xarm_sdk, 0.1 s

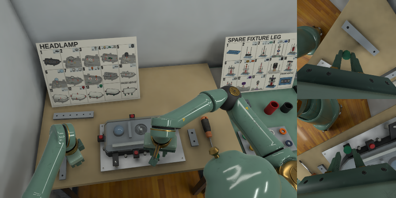R 428 36 89, 0 0 -100, 55 83 0, 36. L 569 321 43, 0 1 -100, 99 12 0, 25. Base. Camera 184 248 902, 49 -30 -82, -48 -88 4
right.set_servo_cartesian([428.3, 36.3, 89.3, 179.9, -0.1, 146.3])
right.set_gripper_position(281)
left.set_servo_cartesian([568.9, 320.9, 42.9, -179.9, -0.6, 96.7])
left.set_gripper_position(196)
base.move(0.0, 0.0, 0.0)

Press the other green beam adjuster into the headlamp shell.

right.set_servo_cartesian([427.8, 6.7, 117.9, 179.8, 0.1, 146.6])
left.set_servo_cartesian([553.9, 296.9, 66.1, -179.8, -0.6, 103.2])
left.set_gripper_position(0)
